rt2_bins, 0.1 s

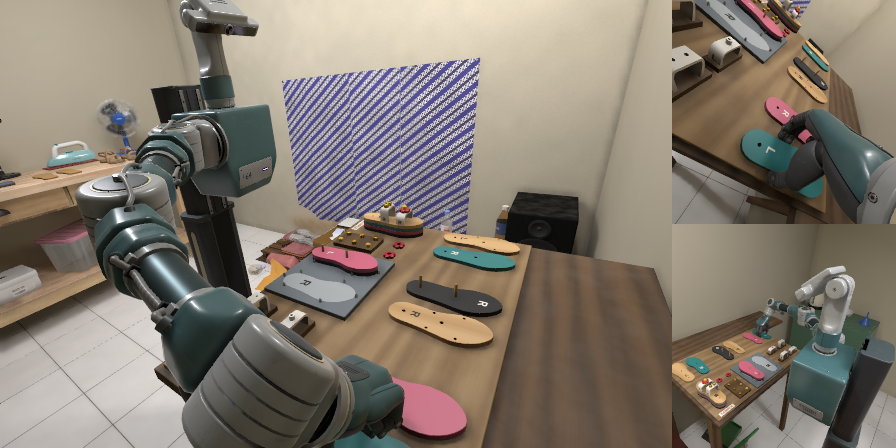R 578 -434 24, 1 1 -100, 13 99 1, 51, tips 15 9 125, 24 76 126, 6 75 125, -10 40 66, -22 39 59. Base. Camera 699 -644 390, -44 81 -39, 89 45 -9

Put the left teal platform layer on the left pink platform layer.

0 128 128 129 128 128 128 167 128 132 128 128 127 128 128 127 128 128 128 128 128 128 127 128 128 128
